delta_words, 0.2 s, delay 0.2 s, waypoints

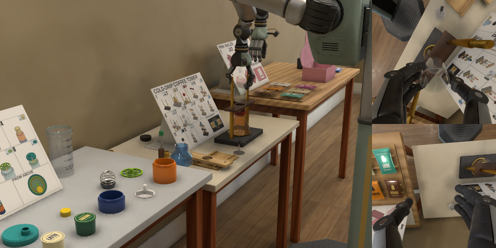R 355 402 2475, 0 100 0, -50 0 -87, 86, tips 0 -53 145, 23 51 147, 0 51 147, -23 51 147. L 236 483 2210, -1 100 -3, -100 -1 1, 50, tips 0 35 145, 23 -25 146, 0 -33 147, -23 -23 146. Base. Camera 732, 0 29 96, 100 1 0

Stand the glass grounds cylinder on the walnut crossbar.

R up 1 tipaway 0 open 1t500500500i500500500m500500500r500500500 L right 2 down 9 away 1 close 14t500486498i500507499m500514497r500506498
